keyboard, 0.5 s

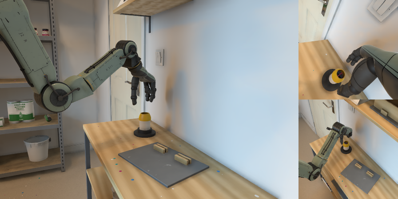R -31 205 1047, 0 100 0, 64 0 77, 86, tips 19 4 149, 31 108 150, 8 109 150, -13 49 79. Camera 1201, 0 19 98, 100 -1 0

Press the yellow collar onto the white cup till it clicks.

esc
